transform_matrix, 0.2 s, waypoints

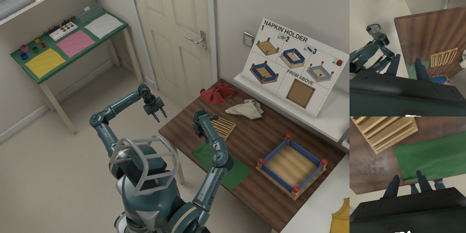R 478 119 864, -1 0 -100, -1 -100 0, 46. L 400 386 903, 6 -42 -91, 93 -30 20, 40. Base. Camera -169 -654 2369, 33 53 -78, 73 -67 -14
right matrix: 1.000 -0.005 -0.007 0.478 -0.005 -1.000 0.003 0.119 -0.007 -0.003 -1.000 0.864; gripper: 0.046
left matrix: 0.356 0.932 0.062 0.400 0.859 -0.300 -0.415 0.386 -0.369 0.201 -0.908 0.903; gripper: 0.040
base: 0.000 0.000 0.000

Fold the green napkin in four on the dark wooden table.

right matrix: 1.000 0.004 -0.004 0.476 0.004 -1.000 0.005 0.128 -0.004 -0.005 -1.000 0.834; gripper: 0.037
left matrix: 0.361 0.931 0.062 0.400 0.858 -0.305 -0.414 0.386 -0.366 0.202 -0.908 0.902
